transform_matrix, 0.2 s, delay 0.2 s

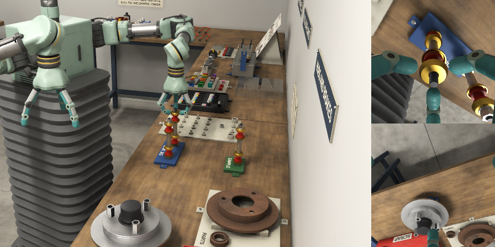R 383 -369 284, 0 0 -100, 55 84 0, 142, tips 0 -82 147, 71 41 147, -71 41 147. L 488 132 144, 0 0 -100, 100 -3 0, 41, tips 0 29 132, 25 -14 132, -24 -14 132. Base. Camera 1246 -1190 776, -43 81 -40, 87 49 3
right matrix: -0.838 0.545 0.004 0.383 0.545 0.838 0.000 -0.369 -0.004 0.002 -1.000 0.284; gripper: 0.142; thumb: 0.000 -0.082 0.147; index: 0.071 0.041 0.147; middle: -0.071 0.041 0.147
left matrix: 0.033 0.999 0.002 0.488 0.999 -0.033 -0.001 0.132 -0.001 0.002 -1.000 0.144; gripper: 0.041; thumb: 0.000 0.029 0.132; index: 0.025 -0.014 0.132; middle: -0.024 -0.014 0.132
base: 0.000 0.000 0.000

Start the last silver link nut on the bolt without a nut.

left matrix: -0.323 0.947 0.001 0.494 0.947 0.323 0.002 0.154 0.002 0.001 -1.000 0.196; thumb: 0.000 0.028 0.132
